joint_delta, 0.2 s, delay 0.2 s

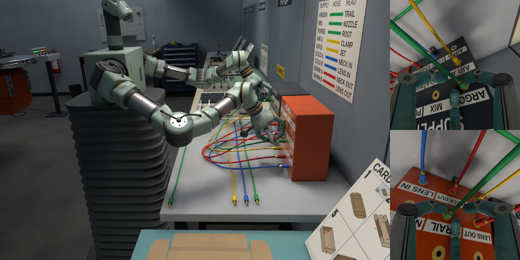R joints 60 32 -51 87 72 -95 -15, 683 -218 104, 56 8 -82, 7 99 14, 30, tips 0 -24 132, 21 12 132, -17 11 131. L joints 67 19 -49 85 79 -114 -6, 681 118 170, 53 -8 -85, 1 100 -9, 32, tips 0 25 133, 22 -12 133, -19 -11 132. Torso joints 394. Camera 465 -1283 553, -8 93 -35, 100 7 -5

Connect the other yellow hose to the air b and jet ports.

R543532492568634346624503t500500500i499499501m496501502 L552530463570652363701498t500498499i498501500m499500500
